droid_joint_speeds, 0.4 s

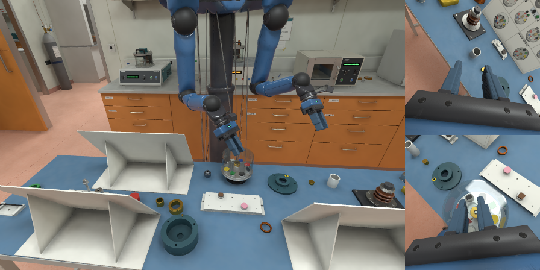R joints -15 -11 120 15 -69 159, 471 -56 143, 54 39 -74, 59 -81 0, 21. L joints 15 -18 135 0 -72 -160, 448 314 204, 68 19 -70, 48 -84 24, 40. Torso joints 793. Base. Camera 1147 -290 647, -85 11 -51, 15 99 -3

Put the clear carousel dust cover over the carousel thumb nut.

[-0.01, -0.04, -0.17, 0.00, 0.23, -0.06, 1.00, 0.00, 0.00, 0.00, 0.00, 0.00, 0.00, 0.57, 0.000, 0.000, 0.000, 0.000]
